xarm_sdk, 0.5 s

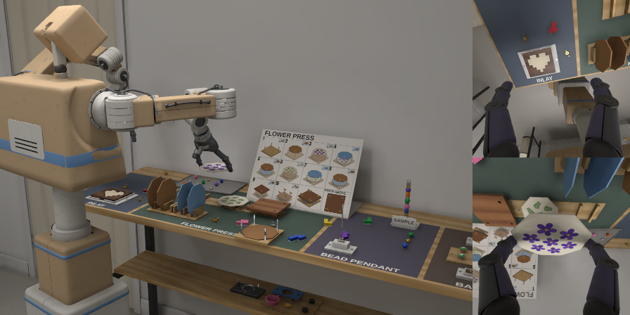R 498 -198 173, 50 9 -86, -16 99 0, 112, tips 0 -65 146, 0 64 147. L 370 177 261, 0 0 -100, 0 -100 0, 126, tips 0 75 146, 0 -74 147. Base. Camera -870 -1413 692, 75 61 -26, 63 -78 -1
right.set_servo_cartesian([497.8, -197.6, 172.6, 179.7, 30.3, -170.8])
right.set_gripper_position(753)
right.move_thumb(0.0, -64.6, 146.2)
right.move_index(0.0, 63.7, 147.5)
left.set_servo_cartesian([369.6, 177.0, 260.7, 180.0, 0.1, 0.0])
left.set_gripper_position(850)
left.move_thumb(0.0, 74.6, 146.0)
left.move_index(0.0, -74.1, 146.5)
base.move(0.0, 0.0, 0.0)

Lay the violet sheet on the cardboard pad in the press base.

right.set_servo_cartesian([449.4, -338.4, 170.4, 179.8, 29.7, -171.0])
right.set_gripper_position(652)
right.move_thumb(0.0, -58.7, 147.3)
right.move_index(0.0, 54.8, 149.0)
left.set_servo_cartesian([369.5, 176.1, 260.9, 180.0, 0.1, 0.0])
